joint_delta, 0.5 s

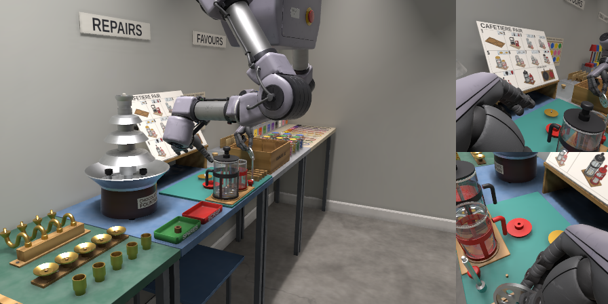R joints 5 34 75 69 -91 -52, 338 -413 147, -49 13 -86, 58 79 -21, 0, tips 15 40 123, 21 52 125, 5 52 124, -12 43 56, -28 40 50. L joints -45 5 131 68 -55 -30, 200 82 241, -6 -73 -68, -92 31 -25, 96, tips 15 10 124, 26 -103 125, 5 -104 125, -16 -104 121, -39 -101 104. Torso joints 648. Base. Camera -552 973 513, 57 -79 -23, -81 -59 1

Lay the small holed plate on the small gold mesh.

R543472446449503872501t501510496i499494498m500495498r500500500l500499500 L500500500498499502500t500500500i500498500m500500500r500500500l499500500 B500500500
